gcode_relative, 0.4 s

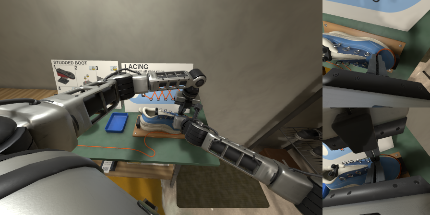R 481 123 98, 69 45 -57, 43 -89 -18, 4. L 511 137 99, -8 16 -98, 43 -89 -18, 4. Base. Head 28 45. Camera 112 39 531, 63 34 -70, 48 -88 0

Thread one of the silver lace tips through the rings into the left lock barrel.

T1 G91 G1 X-0.8 Y-0.4 Z0.2 A0.0 B0.0 C0.0 S0.0
T2 G91 G1 X0.4 Y0.3 Z1.4 A0.0 B0.0 C0.0 S18.7
